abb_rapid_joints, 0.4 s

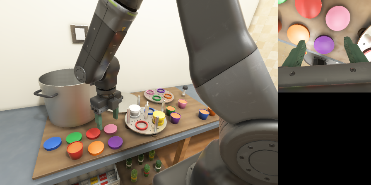R joints -34 41 105 0 34 7, 431 171 103, 0 0 -100, 45 -89 0, 72. Torso joints 515. Base. Camera 9 272 451, 78 -43 -45, -46 -89 7
MoveAbsJ [-34.0,40.8,105.4,-0.4,33.8,7.5], vmax, fine, tool0;
g_MoveTo 72.2;
Set_torso [515.5];
Set_base [0.0,0.0,0.0];

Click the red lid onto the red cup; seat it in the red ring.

MoveAbsJ [-37.0,47.8,94.9,-0.3,37.2,2.6], vmax, fine, tool0;
